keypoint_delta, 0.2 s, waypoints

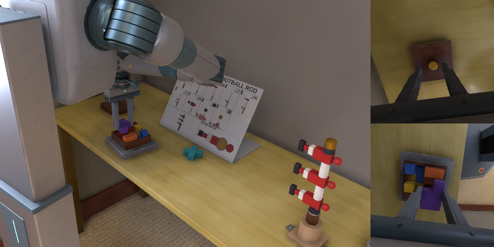R -221 712 1290, 0 100 0, -80 0 -60, 49. L -306 730 1626, 0 100 -1, 69 0 -73, 48. Base. Camera 813, 1 48 88, 100 -3 0

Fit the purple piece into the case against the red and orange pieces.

R501511501491500493507500505 L500500500 B500500500
